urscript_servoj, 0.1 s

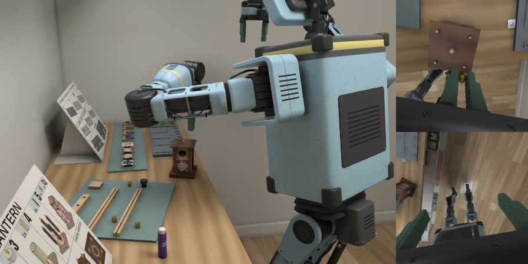R joints 135 23 -80 81 119 -115 67, 417 -114 490, 0 0 -100, 0 -100 0, 110. L joints 85 51 -68 123 85 -103 113, 383 224 182, 1 1 -100, 69 -72 0, 12. Torso joints 498. Base. Camera -634 963 578, 76 -57 -31, -60 -80 1
servoj([2.3541, 0.3990, -1.4032, 1.4120, 2.0688, -2.0049, 1.1714]) # right
rq_move(0) # right
servoj([1.4889, 0.8870, -1.1873, 2.1408, 1.4779, -1.8015, 1.9673]) # left
rq_move(227) # left
set_torso([0.498])
set_base([0.000, 0.000, 0.0000])

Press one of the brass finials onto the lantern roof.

servoj([2.3519, 0.3984, -1.4038, 1.4120, 2.0687, -2.0033, 1.1714]) # right
servoj([1.4684, 0.8755, -1.2125, 2.1292, 1.4440, -1.7705, 1.9656]) # left
rq_move(254) # left
set_base([0.000, 0.000, 0.0003])
